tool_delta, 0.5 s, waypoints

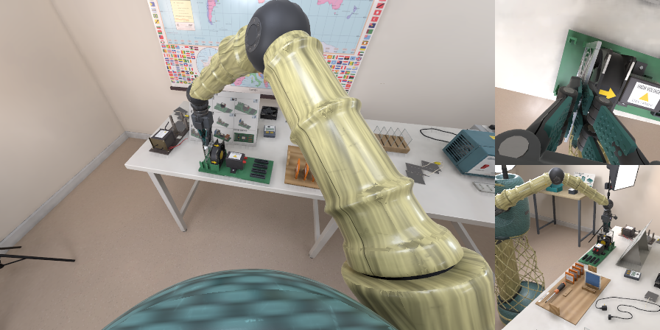R -199 563 721, 0 100 1, 97 0 -23, 3. Camera 731, 0 72 70, 100 0 0

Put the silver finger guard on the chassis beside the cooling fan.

R499500511500500500497
